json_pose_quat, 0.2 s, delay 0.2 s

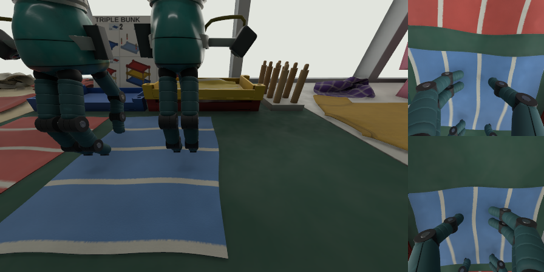R 372 27 36, -2 0 -100, -100 -1 2, 44, tips 0 -31 146, 12 30 146, -12 30 146. L 368 151 34, -2 0 -100, 100 0 -2, 44, tips 0 31 146, 12 -30 147, -12 -30 147. Base. Head 0 32. Camera 187 0 144, 85 0 -53, 0 -100 0
{"right": {"position": [0.372, 0.027, 0.036], "rotation": [0.006, 0.711, -0.704, -0.005], "gripper": 0.044, "thumb": [0.000, -0.031, 0.146], "index": [0.012, 0.030, 0.146], "middle": [-0.012, 0.030, 0.146]}, "left": {"position": [0.368, 0.151, 0.034], "rotation": [0.007, -0.706, -0.708, 0.008], "gripper": 0.044, "thumb": [0.000, 0.031, 0.146], "index": [0.012, -0.030, 0.147], "middle": [-0.012, -0.030, 0.147]}, "base": [0.000, 0.000, 0.000], "head": [0.001, 0.558]}

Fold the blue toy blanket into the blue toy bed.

{"right": {"position": [0.373, 0.027, 0.021], "rotation": [0.006, 0.711, -0.704, -0.006], "thumb": [0.000, -0.032, 0.146]}, "left": {"position": [0.369, 0.150, 0.021], "rotation": [0.006, -0.705, -0.709, 0.008], "gripper": 0.043}}
